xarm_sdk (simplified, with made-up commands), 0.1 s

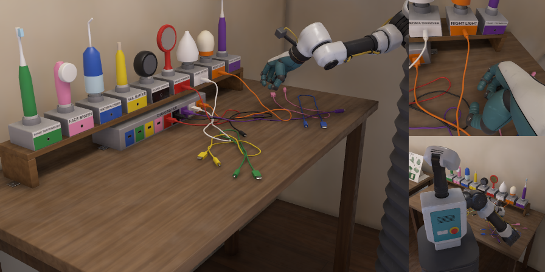R 354 -472 81, 43 4 -90, 9 -100 -1, 12, tips 17 28 107, 17 67 108, 7 43 75, -10 40 66, -21 39 60. Base. Camera 912 932 533, -23 -90 -38, -97 25 -1
arm.set_servo_cartesian([354.0, -472.2, 80.9, -179.6, -25.8, 4.9])
arm.set_gripper_position(110)
arm.move_thumb(17.1, 27.6, 106.6)
arm.move_index(17.2, 66.8, 108.1)
arm.move_middle(6.5, 43.2, 74.5)
arm.move_ring(-9.8, 40.2, 66.3)
arm.move_little(-21.0, 39.3, 59.7)
base.move(0.0, 0.0, 0.0)

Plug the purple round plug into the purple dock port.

arm.set_servo_cartesian([354.3, -460.7, 79.6, -179.6, -25.8, 11.8])
arm.set_gripper_position(115)
arm.move_thumb(17.2, 26.8, 106.6)
arm.move_index(16.8, 66.8, 108.0)
arm.move_middle(6.5, 43.2, 74.6)
arm.move_ring(-9.9, 40.2, 65.6)
arm.move_little(-21.7, 39.4, 59.4)
base.move(-0.1, -0.1, 0.0)
